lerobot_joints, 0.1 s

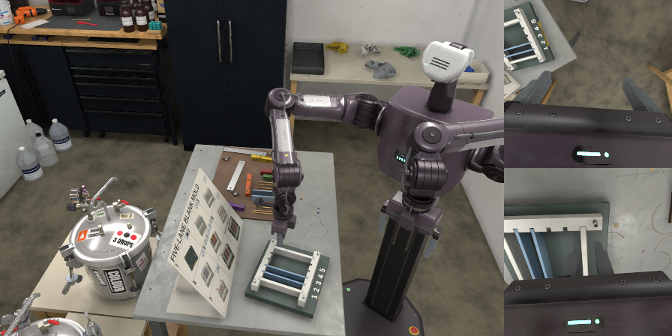R joints 102 50 -118 100 -71 4 26, 482 -265 97, 0 0 -100, -92 -39 0, 20. L joints 147 14 -131 85 -76 55 147, 511 124 403, 0 0 -100, 0 100 0, 110. Torso joints 940. Base. Camera 1259 277 1162, -59 -51 -62, -65 76 -1
{"right_j1.pos": 102.2, "right_j2.pos": 50.3, "right_j3.pos": -117.6, "right_j4.pos": 100.2, "right_j5.pos": -70.6, "right_j6.pos": 3.9, "right_j7.pos": 25.8, "right_grip.pos": 18, "left_j1.pos": 146.6, "left_j2.pos": 14.2, "left_j3.pos": -131.4, "left_j4.pos": 84.8, "left_j5.pos": -75.9, "left_j6.pos": 55.5, "left_j7.pos": 146.8, "left_grip.pos": 100, "t1.pos": 940.2, "forward.pos": 0.0, "left.pos": 0.0, "turn_left.pos": 0.0}

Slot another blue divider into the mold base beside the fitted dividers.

{"right_j1.pos": 104.9, "right_j2.pos": 64.6, "right_j3.pos": -119.8, "right_j4.pos": 109.3, "right_j5.pos": -72.4, "right_j6.pos": 0.2, "right_j7.pos": 17.7, "right_grip.pos": 18, "left_j1.pos": 146.5, "left_j2.pos": 14.0, "left_j3.pos": -131.5, "left_j4.pos": 84.6, "left_j5.pos": -75.9, "left_j6.pos": 55.5, "left_j7.pos": 146.7, "left_grip.pos": 100, "t1.pos": 940.3, "forward.pos": -0.1, "left.pos": -0.1, "turn_left.pos": 0.0}
